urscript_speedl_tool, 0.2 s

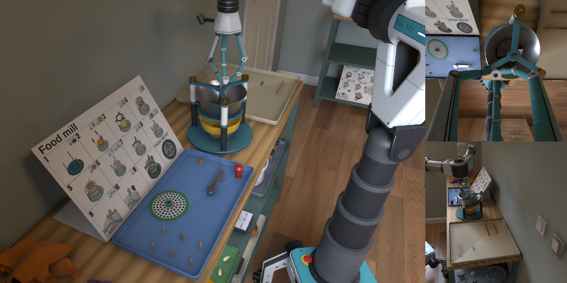R 44 448 914, 0 100 -1, 80 0 60, 22, tips 0 -18 198, 15 8 199, -15 8 199. Base. Camera 717, 0 61 79, 100 -1 0

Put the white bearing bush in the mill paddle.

speedl(in_tool([0.118, 0.070, -0.028, 0.00, 0.01, 0.05]), a=5)
rq_move(245)
set_thumb([0.000, 0.000, 0.000])
set_index([0.000, 0.000, 0.000])
set_middle([0.000, 0.000, 0.000])
set_base([0.000, 0.000, 0.00])
